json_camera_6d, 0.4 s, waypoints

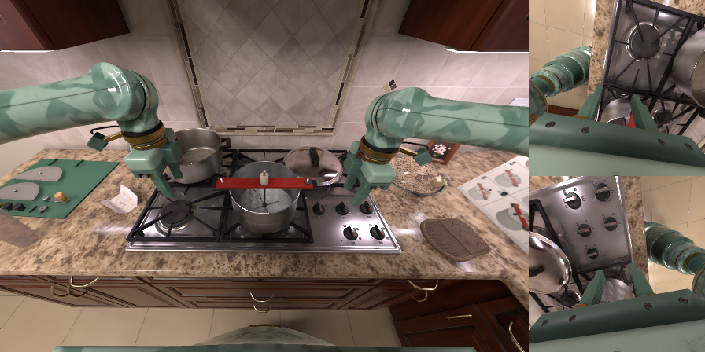R 225 42 450, 0 71 71, 0 71 -71, 44. L -223 18 430, 0 71 71, 1 -71 71, 51. Base. Head 0 45. Camera 595, 0 -71 -71
{"right": {"position": [0.225, 0.042, 0.450], "rotation": [1.000, 0.003, 0.003, 0.000, 0.708, -0.707], "gripper": 0.044}, "left": {"position": [-0.223, 0.018, 0.430], "rotation": [-1.000, -0.007, 0.013, 0.014, -0.707, 0.707], "gripper": 0.051}, "base": [0.000, 0.000, 0.000], "head": [0.001, 0.784]}

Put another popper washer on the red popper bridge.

{"right": {"position": [0.226, 0.043, 0.450], "rotation": [1.000, 0.003, 0.003, 0.000, 0.707, -0.707], "gripper": 0.044}, "left": {"position": [-0.222, 0.018, 0.429], "rotation": [-1.000, -0.007, 0.013, 0.014, -0.707, 0.707], "gripper": 0.051}, "base": [0.000, 0.009, 0.000], "head": [0.002, 0.785]}
